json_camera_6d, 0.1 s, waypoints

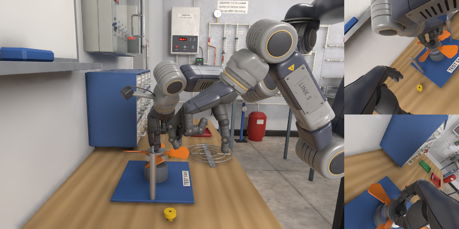R -52 91 723, -2 98 21, -23 -21 95, 22, tips 14 27 124, 23 62 124, 6 66 125, -10 43 56, -22 42 51. L 60 62 497, -2 98 21, 96 8 -26, 84, tips 15 3 124, 24 -97 126, 7 -96 125, -10 -40 66, -21 -39 59. Base. Camera 359, 2 -98 -21
{"right": {"position": [-0.052, 0.091, 0.723], "rotation": [-0.972, 0.025, -0.232, -0.232, -0.205, 0.951], "gripper": 0.022, "thumb": [0.014, 0.027, 0.124], "index": [0.023, 0.062, 0.124], "middle": [0.006, 0.066, 0.125], "ring": [-0.010, 0.043, 0.056], "little": [-0.022, 0.042, 0.051]}, "left": {"position": [0.060, 0.062, 0.497], "rotation": [0.269, -0.194, 0.943, 0.963, 0.077, -0.259], "gripper": 0.084, "thumb": [0.015, 0.003, 0.124], "index": [0.024, -0.097, 0.126], "middle": [0.007, -0.096, 0.125], "ring": [-0.010, -0.040, 0.066], "little": [-0.021, -0.039, 0.059]}, "base": [0.000, 0.000, 0.000]}

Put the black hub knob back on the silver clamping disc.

{"right": {"position": [-0.048, 0.093, 0.723], "rotation": [-0.564, 0.159, -0.811, -0.826, -0.130, 0.549], "gripper": 0.033, "thumb": [0.014, 0.022, 0.124], "index": [0.024, 0.070, 0.125], "middle": [0.006, 0.071, 0.126], "ring": [-0.010, 0.042, 0.060], "little": [-0.022, 0.041, 0.054]}, "left": {"position": [0.060, 0.061, 0.496], "rotation": [0.269, -0.194, 0.943, 0.963, 0.077, -0.258], "gripper": 0.086, "thumb": [0.015, 0.003, 0.124], "index": [0.024, -0.097, 0.126], "middle": [0.007, -0.097, 0.125], "ring": [-0.010, -0.040, 0.066], "little": [-0.022, -0.039, 0.059]}, "base": [0.000, 0.000, 0.000]}
